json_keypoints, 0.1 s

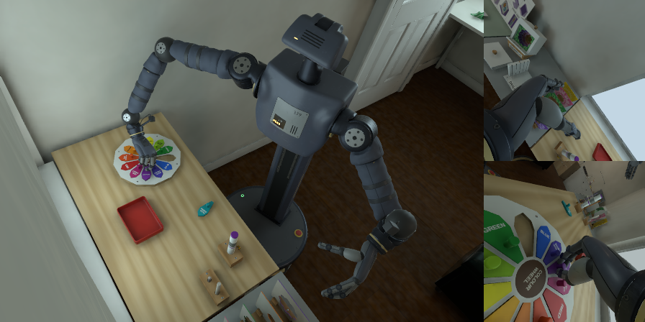R 376 -455 38, 35 11 -93, 4 99 14, 7, tips 15 33 124, 24 56 126, 7 56 125, -10 41 63, -21 39 57. L 520 348 447, 42 -79 -45, -73 -59 35, 96, tips 15 12 123, 21 -106 124, 4 -106 125, -13 -107 122, -28 -104 102. Base. Camera 992 291 1317, -56 -28 -78, -57 81 12
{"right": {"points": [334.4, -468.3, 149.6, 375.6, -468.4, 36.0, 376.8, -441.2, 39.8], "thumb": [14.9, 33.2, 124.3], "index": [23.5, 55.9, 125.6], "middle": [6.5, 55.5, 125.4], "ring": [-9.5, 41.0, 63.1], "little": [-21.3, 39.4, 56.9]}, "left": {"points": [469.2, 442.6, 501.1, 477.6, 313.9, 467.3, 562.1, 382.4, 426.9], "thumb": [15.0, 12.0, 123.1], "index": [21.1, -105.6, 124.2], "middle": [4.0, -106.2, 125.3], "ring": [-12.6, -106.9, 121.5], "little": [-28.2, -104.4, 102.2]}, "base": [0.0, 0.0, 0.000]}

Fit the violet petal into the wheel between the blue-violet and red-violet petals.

{"right": {"points": [340.0, -463.1, 149.2, 377.0, -464.0, 34.6, 378.0, -444.1, 36.5], "thumb": [15.2, 37.3, 123.3], "index": [23.2, 54.4, 125.1], "middle": [6.2, 54.3, 125.1], "ring": [-9.6, 41.1, 63.0], "little": [-21.1, 39.4, 56.7]}, "left": {"points": [469.3, 443.0, 500.9, 477.7, 314.4, 467.2, 562.2, 382.8, 426.8]}}
